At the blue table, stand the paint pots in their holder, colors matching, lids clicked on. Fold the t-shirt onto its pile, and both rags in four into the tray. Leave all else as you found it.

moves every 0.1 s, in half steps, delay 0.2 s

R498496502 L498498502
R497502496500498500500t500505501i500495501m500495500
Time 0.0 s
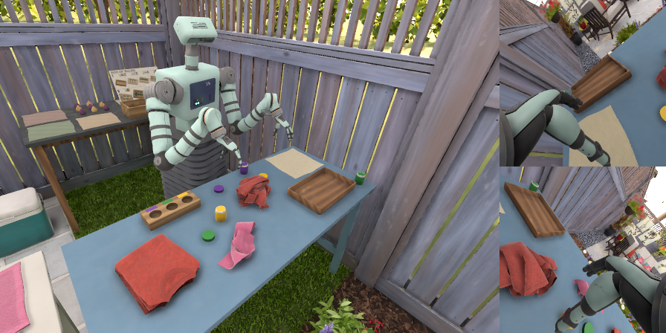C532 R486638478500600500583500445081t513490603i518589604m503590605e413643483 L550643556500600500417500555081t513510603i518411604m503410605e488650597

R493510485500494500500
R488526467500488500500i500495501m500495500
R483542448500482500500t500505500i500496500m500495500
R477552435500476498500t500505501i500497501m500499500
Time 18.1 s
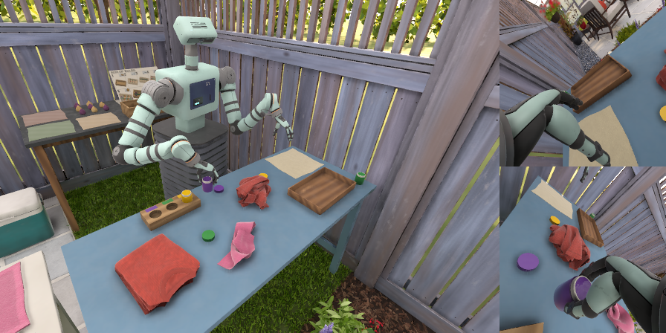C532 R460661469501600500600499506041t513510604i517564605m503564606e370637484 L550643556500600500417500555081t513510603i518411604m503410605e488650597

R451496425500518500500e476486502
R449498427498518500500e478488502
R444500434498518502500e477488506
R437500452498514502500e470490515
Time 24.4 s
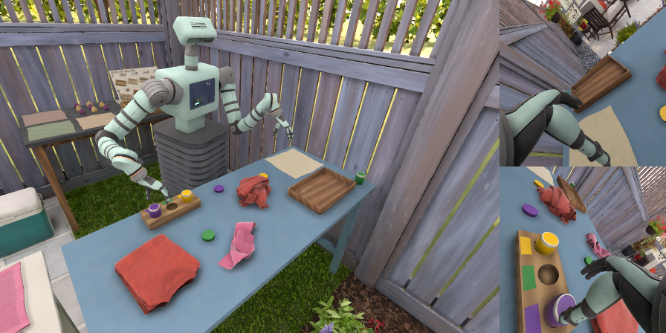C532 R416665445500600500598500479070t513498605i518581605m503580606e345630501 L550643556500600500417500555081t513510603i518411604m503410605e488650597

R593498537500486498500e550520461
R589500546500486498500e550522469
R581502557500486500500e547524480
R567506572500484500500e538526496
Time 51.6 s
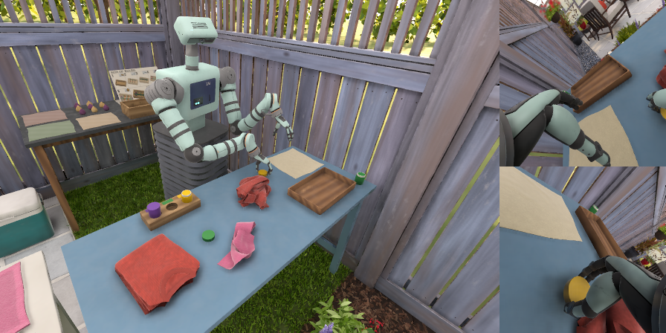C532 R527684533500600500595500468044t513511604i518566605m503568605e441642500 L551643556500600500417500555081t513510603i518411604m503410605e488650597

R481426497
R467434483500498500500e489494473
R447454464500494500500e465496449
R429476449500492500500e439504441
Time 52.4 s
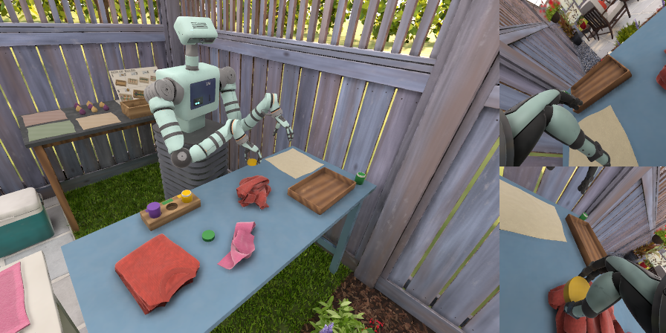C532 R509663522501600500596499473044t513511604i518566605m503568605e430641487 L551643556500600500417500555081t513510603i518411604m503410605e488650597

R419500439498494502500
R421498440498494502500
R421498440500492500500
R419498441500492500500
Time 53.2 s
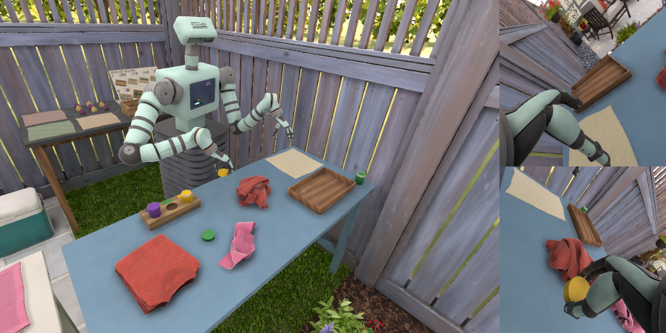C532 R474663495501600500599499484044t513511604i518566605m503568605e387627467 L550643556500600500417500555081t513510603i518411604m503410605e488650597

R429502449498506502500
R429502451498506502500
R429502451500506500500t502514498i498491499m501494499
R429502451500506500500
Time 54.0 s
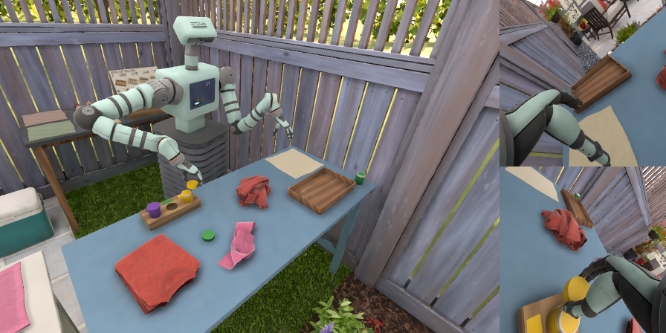C532 R442665472501600500597499477044t514511604i517567605m503568605e355590467 L550643556500600500417500555081t513510603i518411604m503410605e488650597

R489520496
R498514500
Rt499514498
R501498504
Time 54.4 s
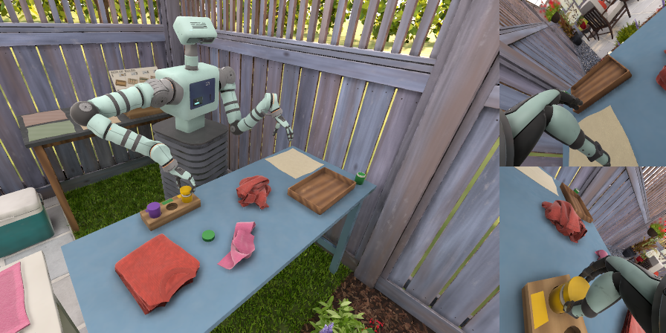C532 R437670468501600500597499477044t514511604i517567605m503568605e352587469 L550643556500600500417500555081t513510603i518411604m503410605e488650597

R499498504
hold
hold
hold
R500498502502500500500
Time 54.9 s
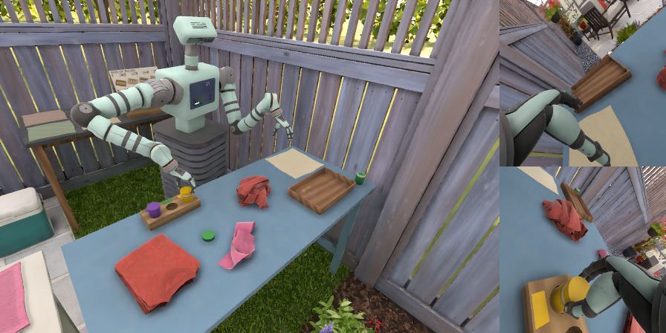C532 R437671468501600500597499477044t513511604i517567605m503568605e352588469 L550643556500600500417500555081t513510603i518411604m503410605e488650597

hold
R499500504502500500500
R499502504504500501500
R500502502
R500502502
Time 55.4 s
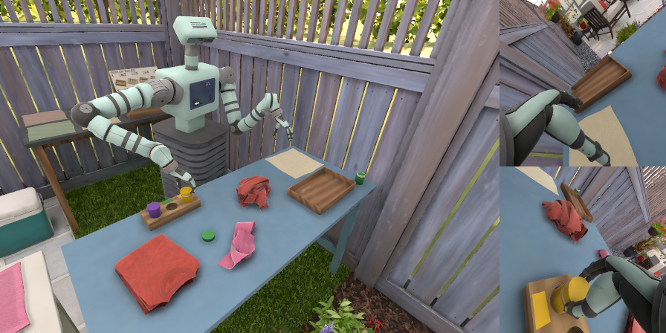C532 R437671468501600501597500476044t513511604i517567605m503568605e352588469 L550643556500600500417500555081t513510603i518411604m503410605e488650597

R499504504
R501502504
R500500502
hold
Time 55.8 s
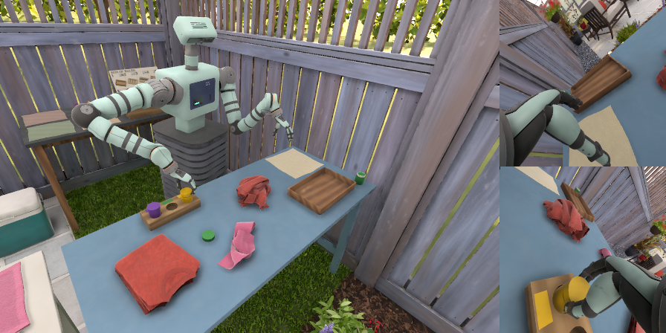C532 R437673468500600503597501477044t513511604i517567605m503568605e353589468 L550643556500600500417500555081t513510603i518411604m503410605e488650597

R498498502
hold
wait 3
R501498504
hold
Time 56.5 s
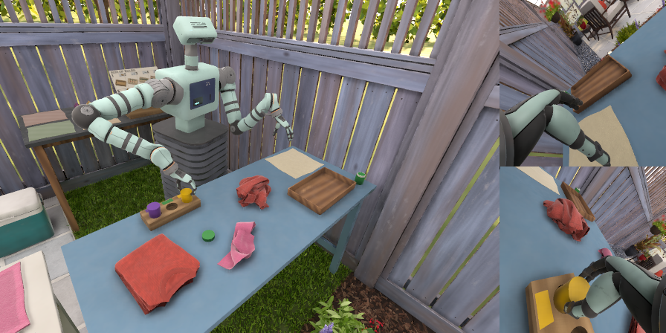C532 R437673468500600503597501477044t513511604i517567605m503568605e353589468 L550643556500600500417500555081t513510603i518411604m503410605e488650597

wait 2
Rt500507500i500495500m500497500
Rt501500500i500500501m500499500
Rt500499500i500501500m500501500
Rt500499500i500502500m500502500
Rt500498500i500502499m500503500
Rt500498500i500503500m500503500
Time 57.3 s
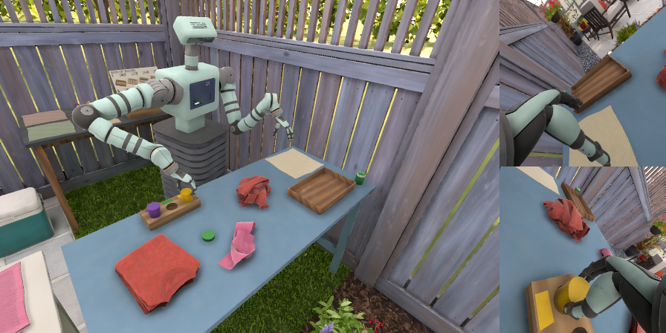C532 R437673469500600503597501477047t513509604i517568606m503569605e353590468 L550643556500600500417500555081t513510603i518411604m503410605e488650597

Rt500495500i500506500m500505500
Rt500496500
hold
hold
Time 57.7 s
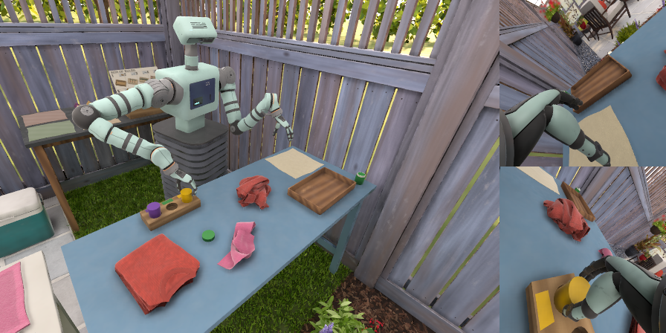C532 R437673469500600503597501476055t513505604i517573606m503573605e353590468 L550643556500600500417500555081t513510603i518411604m503410605e488650597

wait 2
R498494502
R498490502498500498500
R500486502
R500482502498500500500
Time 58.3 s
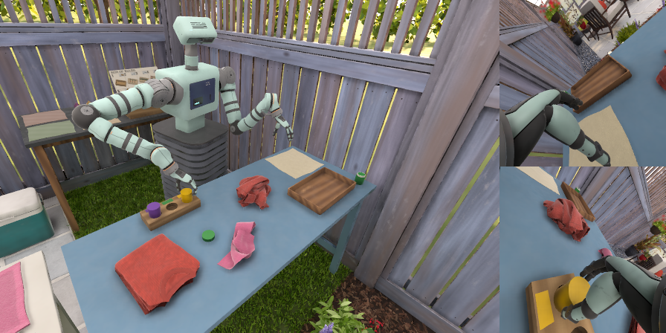C532 R437673469500600503597500477058t513504604i517575606m503575605e353590468 L550643556500600500417500555081t513510603i518411604m503410605e488650597

R498482500496500501500
R498482500
R498486500498500500500
R498488500
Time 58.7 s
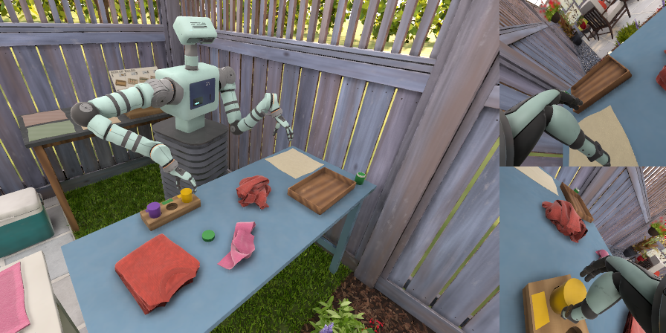C532 R437670468500600501597500476058t513504604i517575606m503575605e352587469 L550643556500600500417500555081t513510603i518411604m503410605e488650597

hold
hold
hold
Rt500506500i500496500m500495500
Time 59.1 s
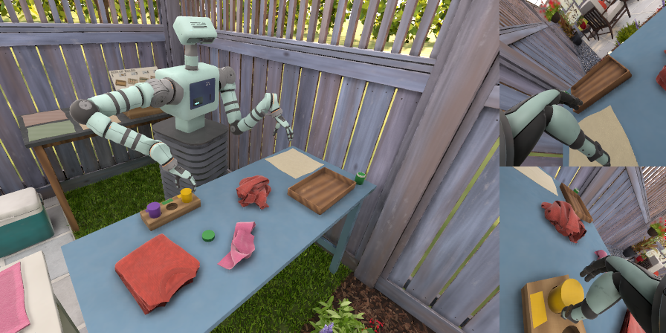C532 R437668468500600500597500477058t513504604i517575606m503575605e352585468 L550643556500600500417500555081t513510603i518411604m503410605e488650597

hold
Rm500495500
Rt500505500i501496500m500495500
Rt500504500i501496500m500495500
Rt499504500i500496500m500495500
Rt499504500i500495500m500495500
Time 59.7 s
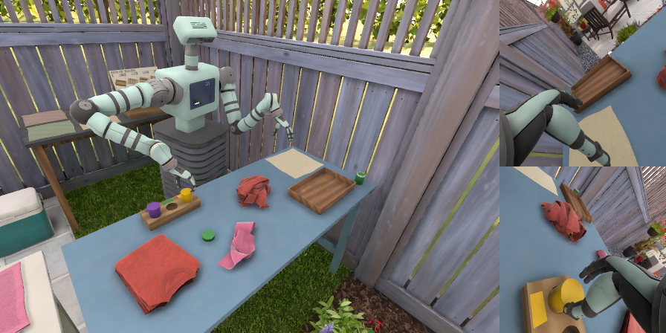C532 R437668468500600500597500477048t513510604i517571606m503569605e352585468 L550643556500600500417500555081t513510603i518411604m503410605e488650597

Rt500504500i500495500m500494500
Rt500504500i500495500m500495500
Rt500504500i500494500m500494500
Rt500504500i500494500m500494500
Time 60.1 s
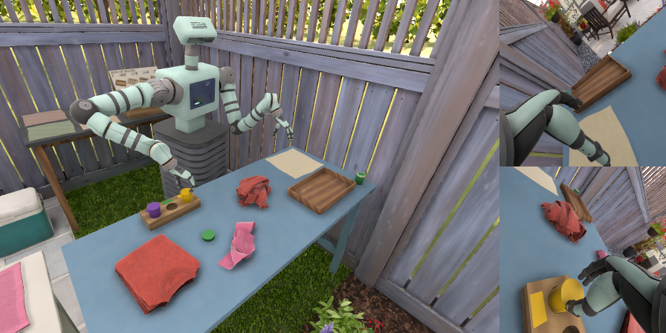C532 R437668468500600500597500477037t513514605i518565606m503563605e352585468 L550643556500600500417500555081t513510603i518411604m503410605e488650597

Rt500504500i500494500m500494500
Rt500504500i500494500m500494500
Rt500504500i500494500m500494500
Rt500505500i500494500m500494500
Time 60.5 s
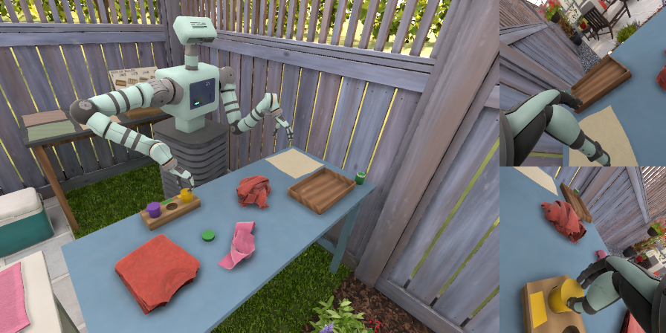C532 R437668468500600500597500477026t513519605i518558606m503556606e352585468 L550643556500600500417500555081t513510603i518411604m503410605e488650597

Rt500505500i500494500m500494500
Rt500505500i500494500m500494500
Rt500505500i500493500m500494500
Rt500505500i500493500m500495500
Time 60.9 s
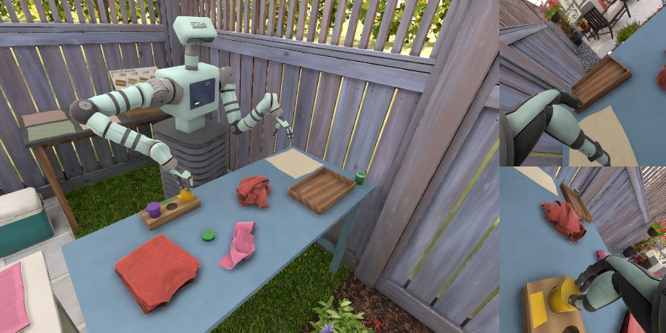C532 R437668468500600500597500477014t513524605i518551606m503549606e352585468 L550643556500600500417500555081t513510603i518411604m503410605e488650597

Rt500505500i500494499m500496499
Rt500505500
Rt500505500
Rt500506500
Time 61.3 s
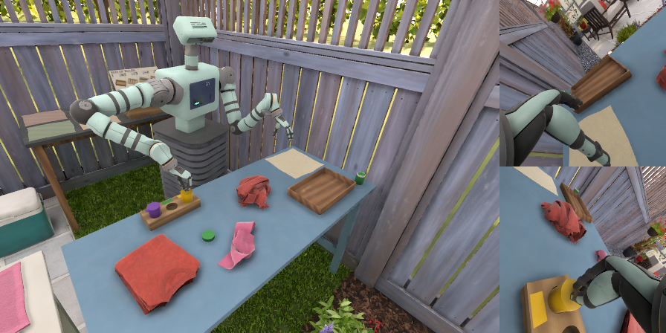C532 R437668468500600500597500477001t513529605i518544606m503543606e352585468 L550643556500600500417500555081t513510603i518411604m503410605e488650597

Rt500503499i500499500
Rt501509497i499494498m501497499
Rt501515494i499489496m501495498
Rt502516493i499489495
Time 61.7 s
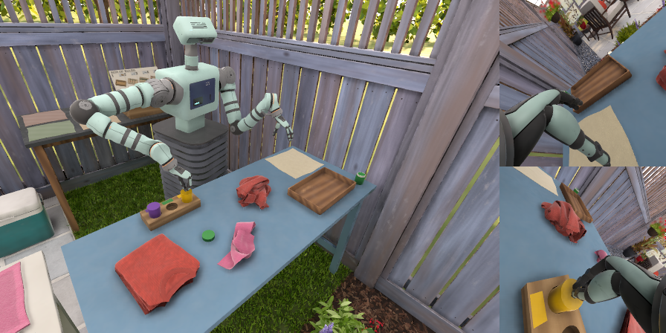C532 R437668468500600500597500477000t513534605i518543606m503542605e352585468 L550643556500600500417500555081t513510603i518411604m503410605e488650597

Rt501507498i499495498m500499500
R500498502t500501500i498499500m500501501
R500500502m500501500
R499504504t500502499m500500499
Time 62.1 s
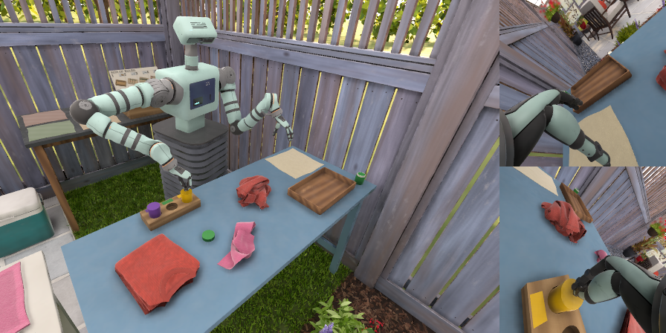C532 R437668468500600500597500477000t513537604i520541605m504540605e352585468 L550643556500600500417500555081t513510603i518411604m503410605e488650597

R499506504t500502499
R500504502
R500504502t500504498i500498499
R500508502t501511496i500494498m500497499
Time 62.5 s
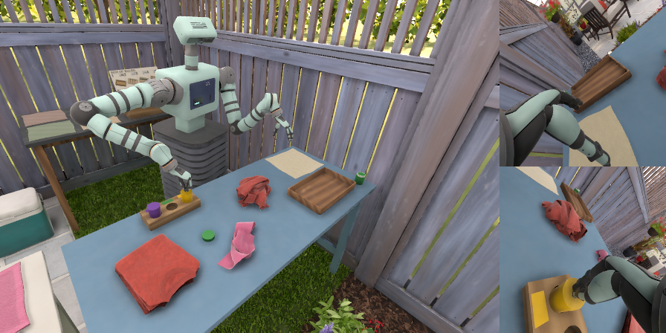C532 R437670468500600500597500477000t512534604i518542605m504541605e352587469 L550643556500600500417500555081t513510603i518411604m503410605e488650597

R500510502t502518492i499490495m500495498
R500514500t503520491i499489494m500494497
R500516498t503519491i498490495m500495497
R502518498
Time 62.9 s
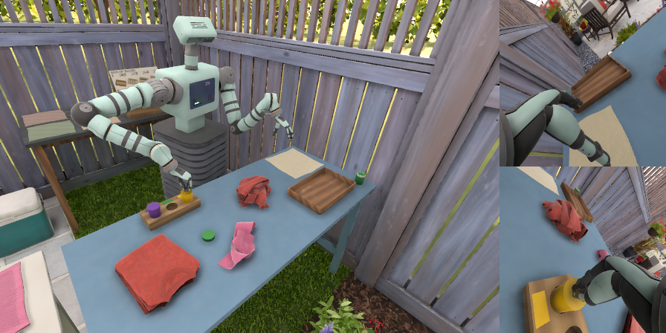C532 R437670468500600500597500477000t511535604i518540605m504540604e352588469 L550643556500600500417500555081t513510603i518411604m503410605e488650597

R501520496
Ri501489495
R501522496
Rt505519493
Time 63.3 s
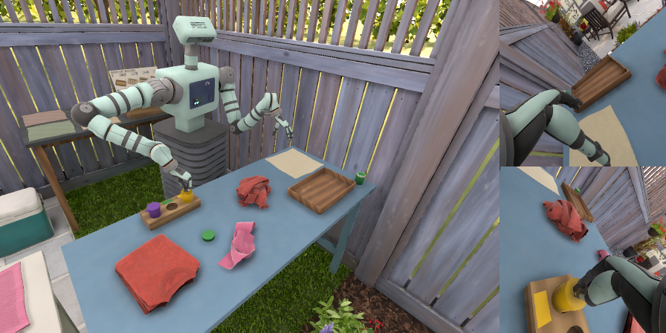C532 R437671469500600500597500477000t510536603i516539604m503539604e352588469 L550643556500600500417500555081t513510603i518411604m503410605e488650597

hold
hold
R501522494500502500500t506519492
hold
hold
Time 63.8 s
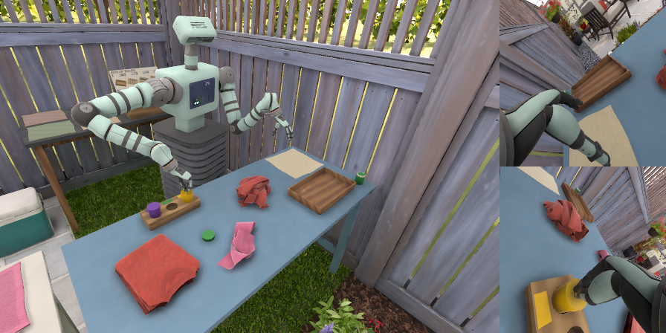C532 R437671469500600500597500477000t509536603i515539604m502540604e352588469 L550643556500600500417500555081t513510603i518411604m503410605e488650597

R501516494500500500500t505515494i502491496m501498499
R501508494t504500499i502503500m501509501
R501494494t503480502i501522502m500522502
R506476497t502475501i500525501m500523501
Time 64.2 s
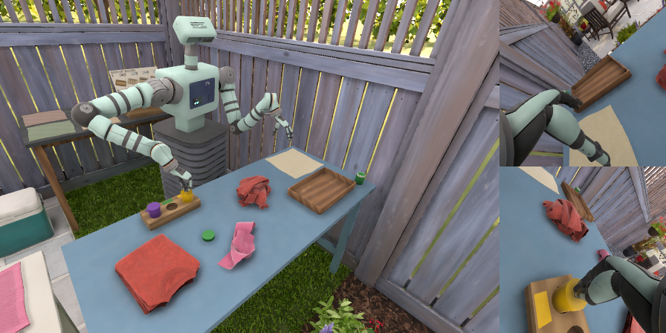C532 R437671469499600500597500476000t509536603i516539604m502540604e352588469 L550643556500600500417500555081t513510603i518411604m503410605e488650597

R518458501i500523501m501519500
R531448501i500513499m501511499
R549442500
R566438497
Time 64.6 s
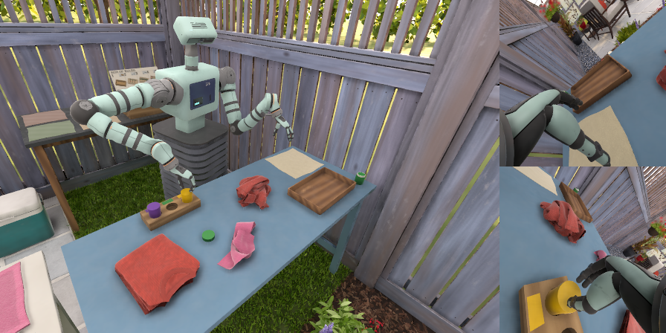C532 R439666467500600500597500476033t512516605i518561606m503562605e354584467 L551643555500600501417500555081t513510603i518411604m503410605e488650597

R574438496
R574438496
R572434504
R567430513
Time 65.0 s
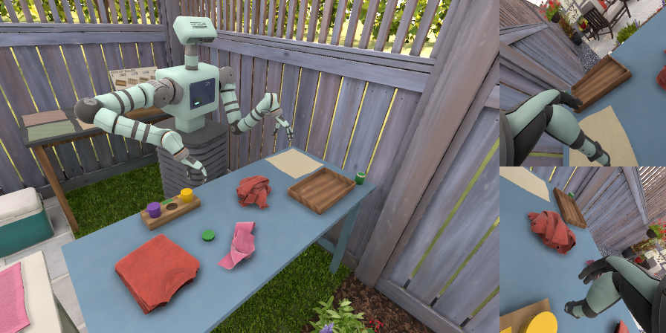C532 R452654467499600500597500476044t512511604i518567605m504568605e362582462 L550643556500600500417500555081t513510603i518411604m503410605e488650597

R563428522
R560426528
R558426531
R552432530
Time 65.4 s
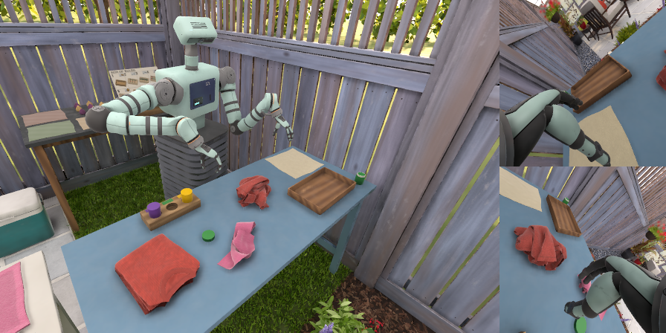C532 R467640468499600500597501476044t512511604i518567605m504568605e373587457 L550643555500600500417500555081t513510603i518411604m503410605e488650597

R538450522
R523468514
R510482509
hold
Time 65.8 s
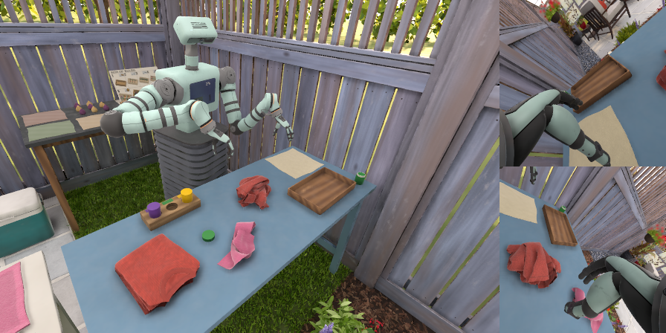C532 R478626474499600500597501476044t512511604i518567605m504568605e387589452 L551643556500600500417500555081t513510603i518411604m503410605e488650597

hold
hold
hold
B500502495
B499507486
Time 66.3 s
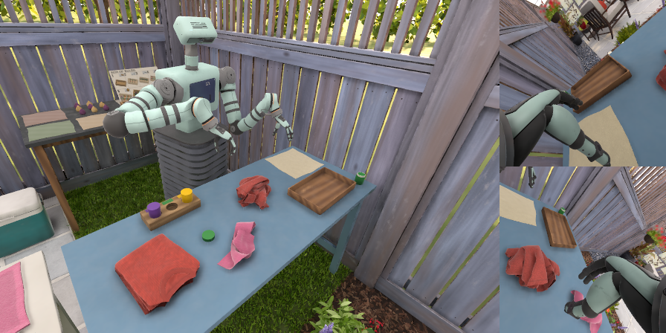C532 R480624474500600500597500476044t512511604i518567605m504568605e389589452 L550643556500600500417500555081t513510603i518411604m503410605e488650597

B498512475
B498516466
B497521457
B497525448
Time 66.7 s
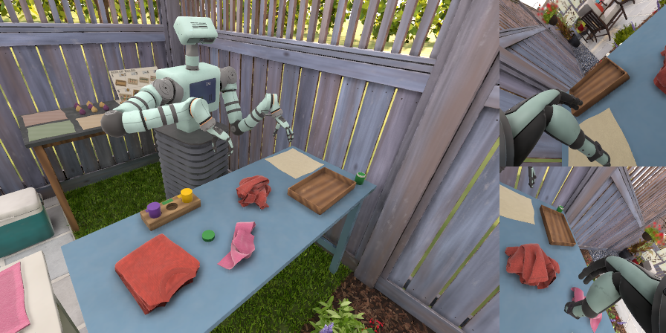C532 R476625474500600500596500472044t512511604i518567605m504568605e385589456 L550643552500600501419500559081t513510603i518411604m503410605e490650597

B497528441
B497531435
B496534429
B496536425
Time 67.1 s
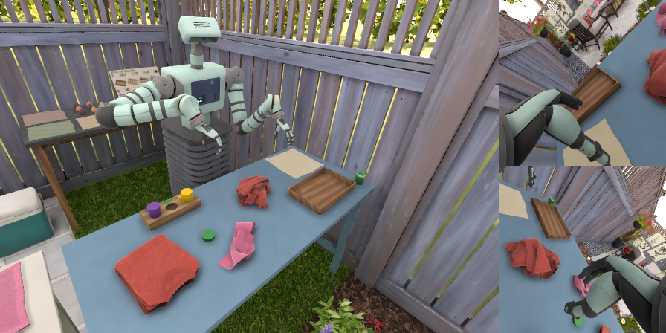C532 R464624478500600500591500458044t512511604i518567605m504568605e371589473 L549643544500600500429500570081t513510603i518411604m503410605e496650596

B496538422
B496538421
B497538420
B497538422
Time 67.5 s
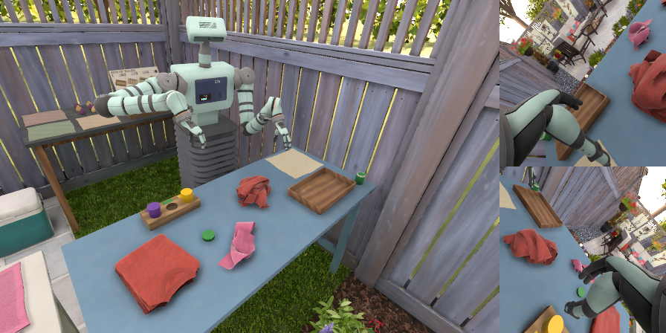C532 R448624485500600500579500439044t512511604i518567605m504568605e356589502 L545643530500600500447500585081t513510603i518411604m503410605e506650594

B496537425
B496534429
B497532433
B497529439
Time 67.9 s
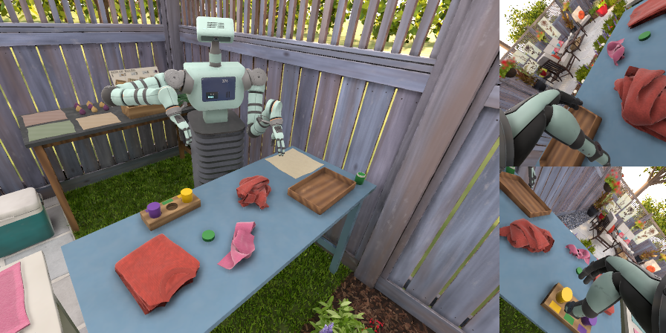C532 R433624497500600500562500422044t512511604i518567605m504568605e347589535 L538643517500600500468500595081t513510603i518411604m503410605e515650588

B497525447
B497521455
B498517464
B499513474
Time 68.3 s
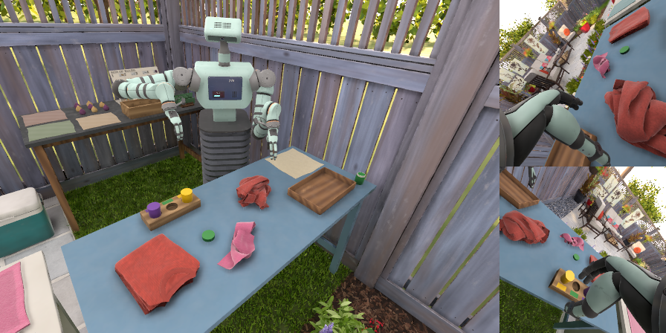C532 R423624508500600500546500411044t512511604i518567605m504568605e346589562 L531643509500600500487500599081t513510603i518411604m503410605e520650583

B499508484
hold
hold
hold
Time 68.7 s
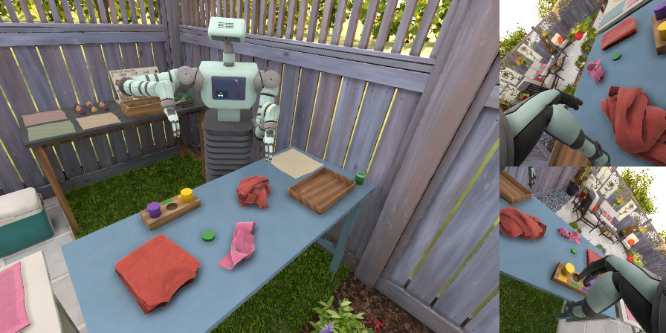C532 R420624514500600500539500408044t512511604i518567605m504568605e347589574 L527643505500600500495500600081t513510603i518411604m503410605e523650580

hold
hold
hold
L517498505500498500500t500495501i500505501m500505500e520504501
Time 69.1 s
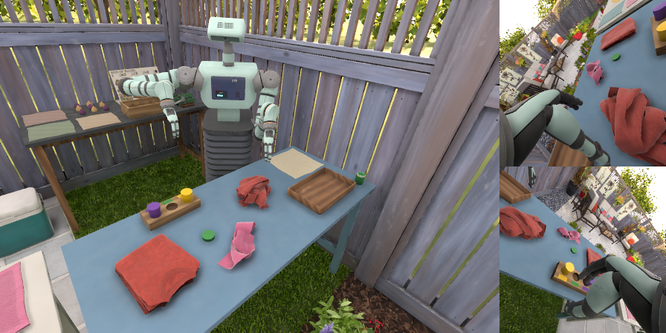C532 R419624514500600500538500408044t512511604i518567605m504568605e347589574 L526643505500600500495500600081t513510603i518411604m503410605e523650580

L534500508500494500500e541506503
L562502516500488500500i500505501m500505500e568510509
L587502520500484500500t500495500i500504500m500505500e594510515
L599502522500484500500t500493501i500504501m500502500e609504522
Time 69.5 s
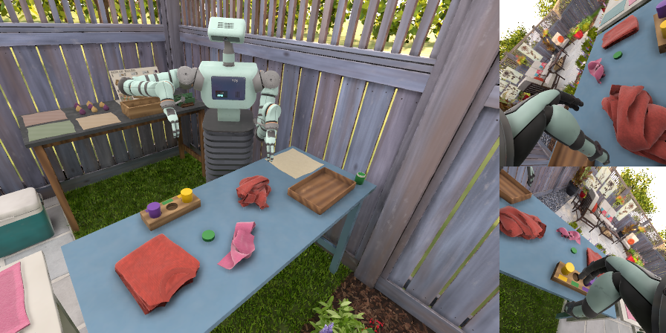C532 R419624514500600500538500408044t512511604i518567605m504568605e347589574 L530643506500600500493500600080t513507604i518415605m503414605e527650580

L604504525500482502500t500498500i500501500m500502500e611498530
L604504525500482502500t500494501i500503500m500502500e587496532
L603502523500482500500t500501500i500500499
L601502523500480498500m500501500
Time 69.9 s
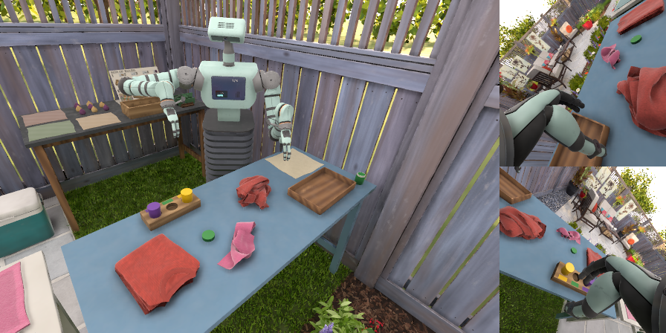C532 R419624514500600500538500408044t512511604i518567605m504568605e347589574 L550644510500600500481500598070t513501605i518419606m504418605e549651585

L601504523500480498500
L603504523498482500500
L603504523500482500500
L603508523500482500500
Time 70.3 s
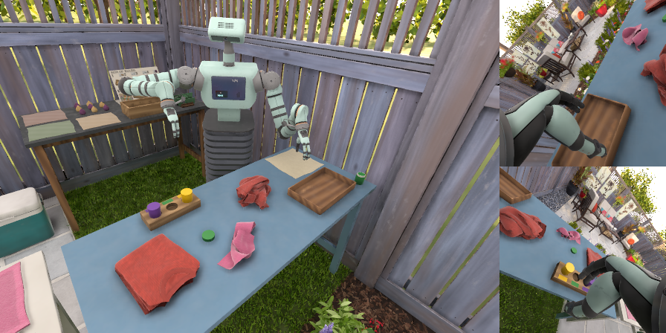C532 R419624514500600500538500408044t512511604i518567605m504568605e347589574 L573646515500600500467500594069t513501605i518419605m504419605e560650591

L601512521500482498500
L601514520500482498500
L600518518500484498500
L600522516500486498500
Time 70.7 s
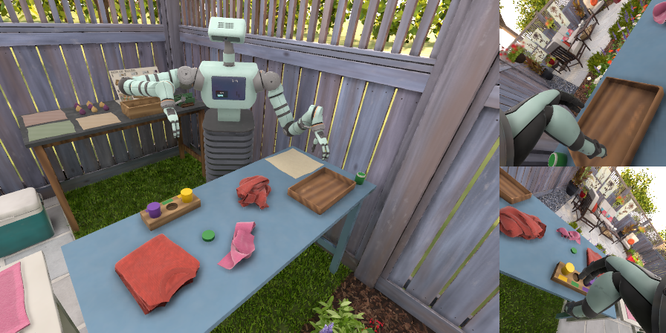C532 R419624514500600500538500408044t512511604i518567605m504568605e347589574 L595648519499600500454500589070t513502605i518419605m504419605e569648596

L600524516500486498500
L600526516500484498500
L598526514500484498500
L598524514500486498500
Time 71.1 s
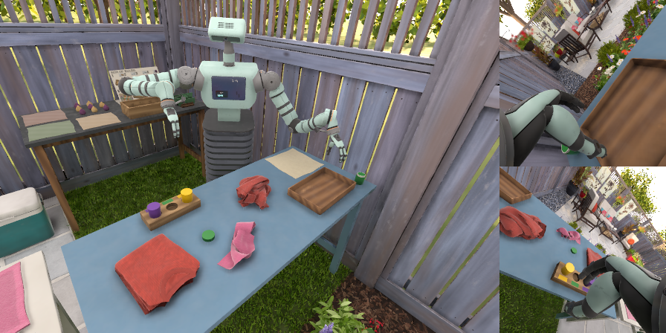C532 R419624514500600500538500408044t512511604i518567605m504568605e347589574 L618653522499600500445499583070t513502605i518419605m504419605e577644600

L598524514500486498500
L598528514500484498500
L593530513500484498500
L575534510500490498500
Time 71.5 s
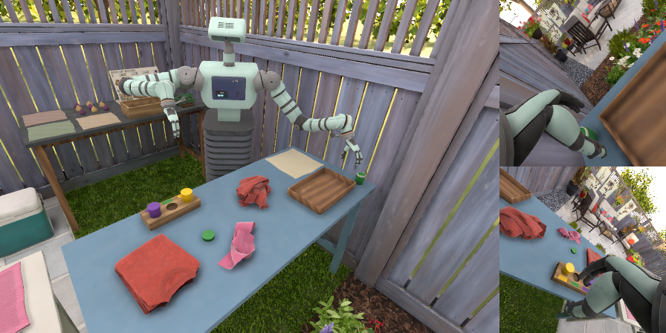C532 R419624514500600500538500408044t512511604i518567605m504568605e347589574 L640659525499600500436499576070t513502605i518419605m504419605e584638599

L553538503500494498500
L530542499
L516542497
L506534497
